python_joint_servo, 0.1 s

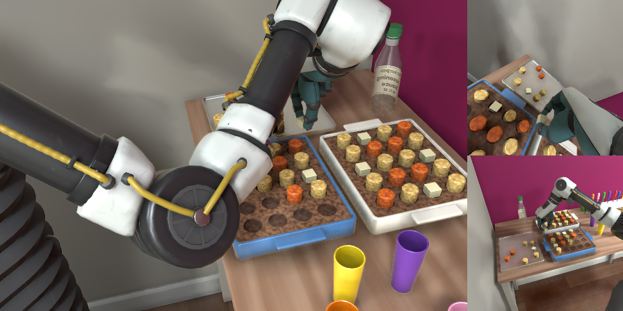R joints 29 39 96 66 -90 -40, 522 -359 77, -1 1 -100, 63 77 0, 6, tips 15 32 124, 16 61 125, 6 45 62, -10 43 56, -22 42 51. Torso joints 259. Base. Camera -35 -635 487, 62 49 -61, 56 -82 -8
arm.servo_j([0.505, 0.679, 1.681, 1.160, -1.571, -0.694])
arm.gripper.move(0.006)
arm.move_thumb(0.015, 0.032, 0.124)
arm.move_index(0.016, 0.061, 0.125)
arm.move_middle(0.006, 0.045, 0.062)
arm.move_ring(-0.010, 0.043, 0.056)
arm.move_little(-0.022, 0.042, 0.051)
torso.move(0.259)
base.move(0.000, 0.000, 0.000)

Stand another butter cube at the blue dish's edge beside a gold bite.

arm.servo_j([0.502, 0.679, 1.688, 1.158, -1.570, -0.691])
arm.gripper.move(0.000)
arm.move_thumb(0.017, 0.041, 0.122)
arm.move_index(0.016, 0.052, 0.123)
arm.move_little(-0.021, 0.041, 0.052)
base.move(-0.024, 0.035, -0.066)
